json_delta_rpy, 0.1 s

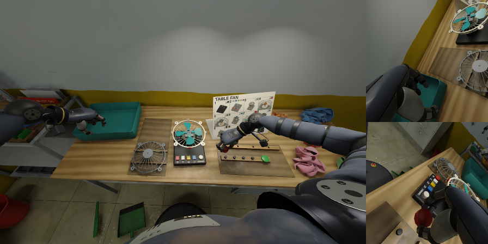R 389 -314 133, -1 0 -100, -1 100 0, 31, tips 15 23 124, 24 69 125, 6 69 125, -10 43 56, -22 42 51. L 531 298 304, 6 6 -100, -68 74 0, 26, tips 15 -19 124, 15 -76 125, 6 -44 74, -10 -40 66, -21 -39 60. Camera 125 -16 752, 62 -13 -77, -21 -98 0

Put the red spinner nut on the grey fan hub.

{"right": {"position": {"x": 14.7, "y": 17.0, "z": 8.7}, "rotation": {"roll": -0.1, "pitch": 0.1, "yaw": 0.5}, "grip": 0.16}}
